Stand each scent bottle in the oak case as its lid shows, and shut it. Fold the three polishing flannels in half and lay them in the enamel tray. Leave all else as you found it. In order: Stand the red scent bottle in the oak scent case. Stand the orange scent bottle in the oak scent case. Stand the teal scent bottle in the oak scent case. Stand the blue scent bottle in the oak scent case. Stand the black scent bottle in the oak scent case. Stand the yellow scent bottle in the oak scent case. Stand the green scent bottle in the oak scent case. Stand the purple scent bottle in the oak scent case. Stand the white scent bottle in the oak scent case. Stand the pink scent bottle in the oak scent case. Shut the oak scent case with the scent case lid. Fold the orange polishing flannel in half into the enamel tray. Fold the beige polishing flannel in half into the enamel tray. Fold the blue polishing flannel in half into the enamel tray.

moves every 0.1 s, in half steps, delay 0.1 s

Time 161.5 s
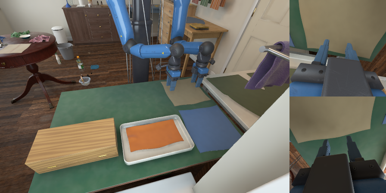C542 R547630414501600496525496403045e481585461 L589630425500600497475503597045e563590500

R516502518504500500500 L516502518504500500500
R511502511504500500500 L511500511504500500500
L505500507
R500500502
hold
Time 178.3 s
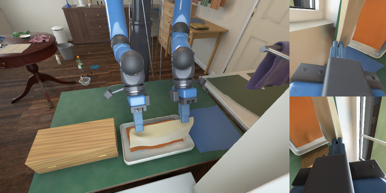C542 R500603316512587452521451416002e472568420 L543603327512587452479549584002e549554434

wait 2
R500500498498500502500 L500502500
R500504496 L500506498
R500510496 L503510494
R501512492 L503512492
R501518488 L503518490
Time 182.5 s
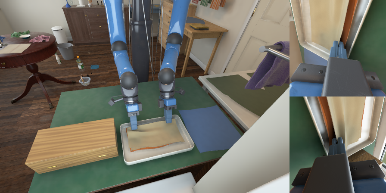C542 R494637341511589455522454414002e466583445 L536637352511589456478545586002e548573454

hold
R500498498502502500512 L502498498500500500512
R502498496 L502498496
R502498496 L502498496
hold
hold
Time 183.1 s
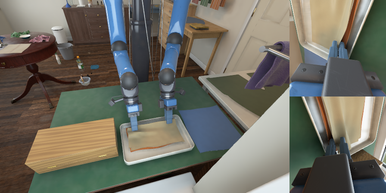C542 R494637341511589456522455413014e466583444 L536637351511589456478545586013e548573454

hold
hold
R500496500500498500500 L500496500
R500492502 L500492502498502498500
R498486504 L498486504
R497480506 L497480506500500500500
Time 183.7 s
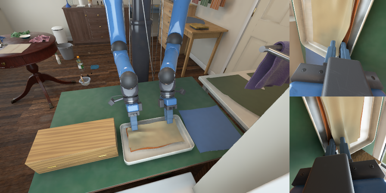C542 R494636341511589456523455414014e466583444 L536636352511589456479546586014e549573454

R497472506 L499472506
R499466508500500500504 L499466506500500500504
R503458510 L501458508
R509452511500502500515 L507450509500502500515
R521448510504502500500 L523446508504502500500
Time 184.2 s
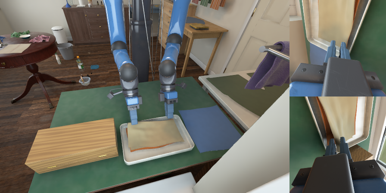C542 R494627343511589456522455414022e466584445 L536627353511589455479546586014e549575457

R535448507508500503512 L538448505508500503523
R550452503512500503500 L550454503512500503500
R558460501516502503504 L558462499516502503504
R562466502518502504500 L562466498518502504500
R562468500518502504500 L562466498520500504500
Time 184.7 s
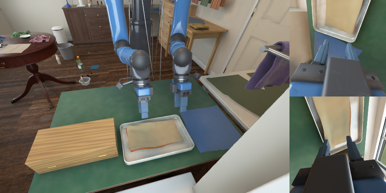C542 R506614344508593465522464409045e472580438 L548614354508593464479537591045e553574454

R562466500518500504500 L562468500520500504500
R560466501520500504500 L562468502518500504500
R562466502520502504500 L562466502518500504500
R562466502518502504500 L562466500518502504500
R562468502518500504500 L562466498518502506500
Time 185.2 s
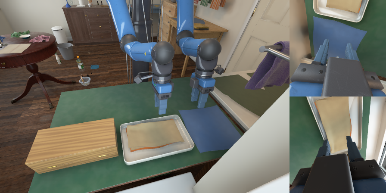C542 R523605345504598482522482404045e484568425 L566605354504598481479519596045e561566444

R560468501518500504500 L560468499518500504500
R554470501516500503500 L552470501516500503500
R544474502512500503500 L544476500514500503500
R534480501510502501500 L536480499510500501500
R526484500508500501500 L526484500508502501500
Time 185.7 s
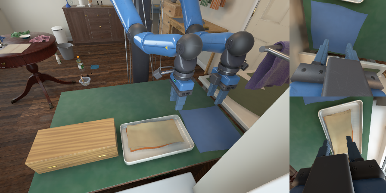C542 R538598345500600496522496402045e495553415 L580597354500600496479504598045e570556435

R518488502504500500500 L518488500
R512492501502500500500 L510494501504500500500
R506496501502500500500 L504496500
L502498500
hold
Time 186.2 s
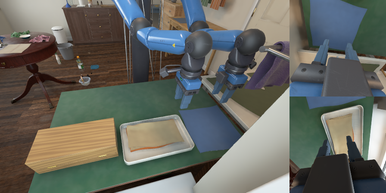C542 R541596345500600500521500402045e499546412 L584595354500600500480500598045e572551432

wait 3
B500502500
B500503500
B501504500
B501505500
R500500500 B501507500
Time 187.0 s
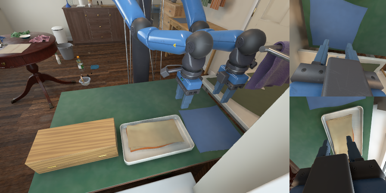C542 R542595345500600500522500402045e500546412 L585595354500600500479500598045e573551432

B501508500
B501508500
B501508500
B501509500
B501510500
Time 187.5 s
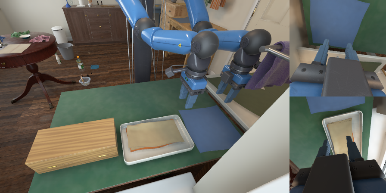C542 R547596346500600500522500402045e504546413 L589596355500600500479500598045e578551432

B501511500
B501511500
B501510500
B501510500
B501510500
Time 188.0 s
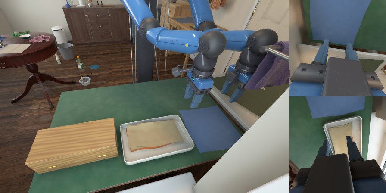C542 R553596347500600500522500402045e510546413 L595596355500600500479500598045e583551433

B501509500
B501508500
B501508500
B501508500
B501507500
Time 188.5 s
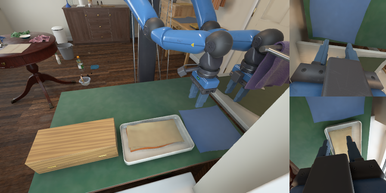C542 R557596347500600500522500402045e514546414 L600595356500600500479500598045e588551434

B501506500
B501504500
B500503500
hold
hold
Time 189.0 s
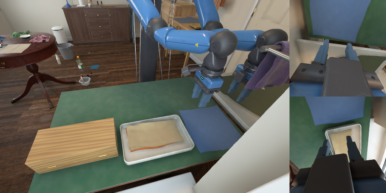C542 R560596348500600500522500402045e517546415 L603596357500600500479500598045e591551434

B500500500
B500501500
B501502500
B501503500
B500503500
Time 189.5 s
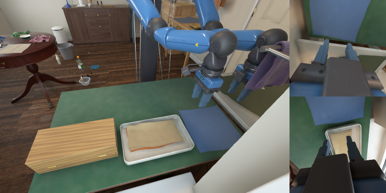C542 R560596348500600500522500402045e518546415 L603595357500600500479500598045e592551434

B500503500
B501504500
B501505500
B500505500
B500505500
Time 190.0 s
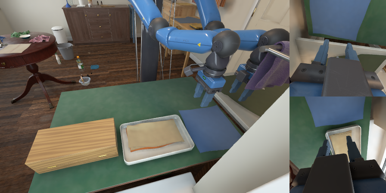C542 R563596348500600500522500402045e520546415 L605595357500600500479500598045e594551435

B501505500
B501505500
B500505500
B500505500
B501504500
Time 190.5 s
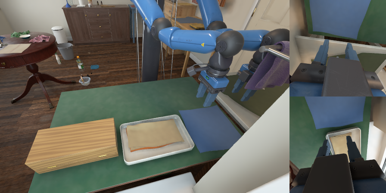C542 R565596348500600500522500402045e523546415 L608595357500600500479500598045e596551435

B501504501
B500504501
B500504500
B501503499
B501502500
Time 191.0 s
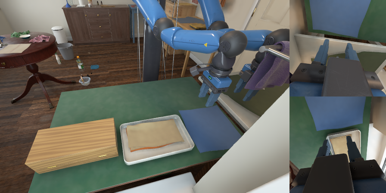C542 R568596349500600500522500402045e525546416 L611596358500600500479500598045e599551436

B500502500
hold
hold
hold
R500502500 L500502500
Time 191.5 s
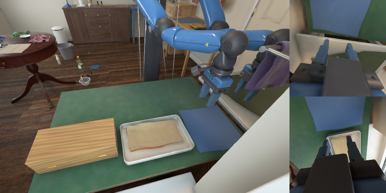C542 R569596349500600500522500402045e526546416 L611596358500600500479500598045e600551436

R500512500e500512500 L500512500e500512500
R500526500e500528500 L500526500e500528500
R500538500e500540500 L500538500e500540500
R500548500e500544500 L500546500e500544502
R500552500e500544502 L500552500e500544502
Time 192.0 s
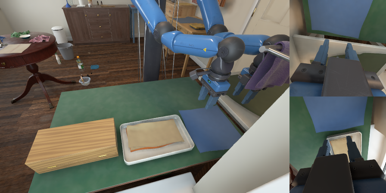C542 R569600349500600500522500402045e526551416 L611600358500600500479500598045e600557436

R500546500e500542500 L500548500e500542502
R500540502e500542500 L500540502e500542500
R500538502e500542500 L500538502e500542500
R500538502e500542500 L500538500e500540500
R500540500e500540500 L500540500e500540500
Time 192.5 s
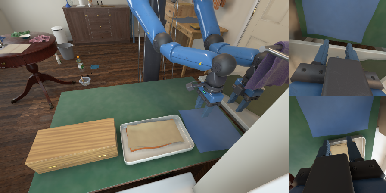C542 R569614349500600500522500402045e526563416 L611614358500600500479500598045e600569436

R500540500e500540500 L500538500e500540500
R500540500e500540500 L500540500e500540500
R500538500e500540500 L500538500e500540500
R500538500e500540500 L500538500e500540500
R498532500e500540500 L500532500e500540500
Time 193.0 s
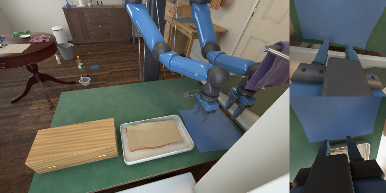C542 R569625349500600500522500402045e526574416 L612625358500600500479500598045e600580436

R498520502e500532500 L498520502e500532498
R500506500
hold
R500498502
hold
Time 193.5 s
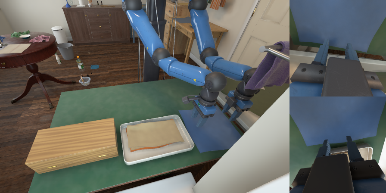C542 R569630349500600500522500402045e526580416 L611630358500600500479500598045e599586436

hold
R502520498 L502520496
R502540496500502500500 L505540492
R502546496 L505546492
R502542498 L503542494500502500500
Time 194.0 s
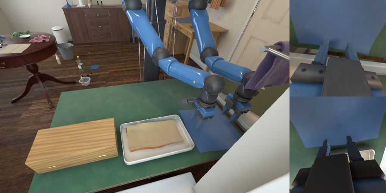C542 R569634349500600500521500402045e526580416 L612634357500600500479500598045e600586435

R502534500 L500534498
R500522500500502500500 L500522500
R500508500
R500502500
L500500500
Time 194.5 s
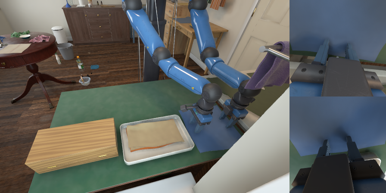C542 R569642348500600500520501402045e526579415 L612642356500600500480500598045e600585435

hold
hold
R500502502 L500500500
R500504502 L500504502
L500506502
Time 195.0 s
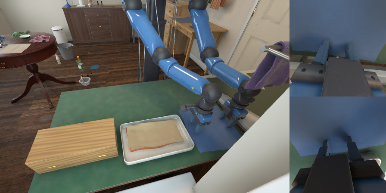C542 R569642348500600500520500402045e526579415 L612642356500600500480500598045e600585435

R500502500 L500508500
R500502500 L500506500
R500504500 L500508500
hold
R500504500 L500506500
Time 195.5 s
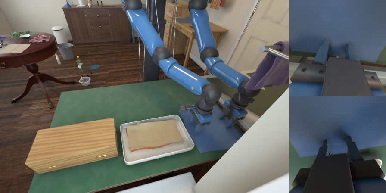C542 R569643348500600500520500402045e526579415 L612643356500600500480500598045e600585435

R500506500
R500506500500500500493 L500506500500500500493
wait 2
L500506500502500502504
hold
L500508500
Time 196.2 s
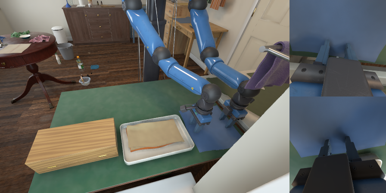C542 R569643348500600500520500402039e526579415 L612643356500600500480500598039e600585435

R500506498500500500494 L500508500500500500495
hold
hold
hold
R500504500500500500495 L500506500502500500494
